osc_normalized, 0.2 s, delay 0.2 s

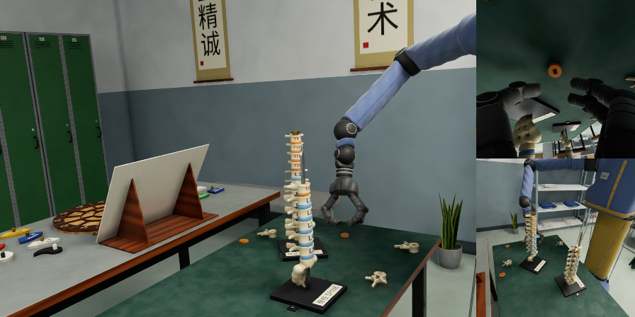R 573 -296 47, -2 43 -90, -96 24 13, 45, tips 0 -35 159, 15 33 161, -15 32 160. Base. Camera 304 1236 596, 39 -90 -18, -92 -38 -7

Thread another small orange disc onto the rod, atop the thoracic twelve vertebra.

[0.000, 0.001, -0.106, 0.000, 0.000, 0.000, 0.62, 0.000, 0.000, 0.000, 0.000, -0.021, 0.003, 0.000, -0.025, -0.001, 0.000, 0.000, 0.000]
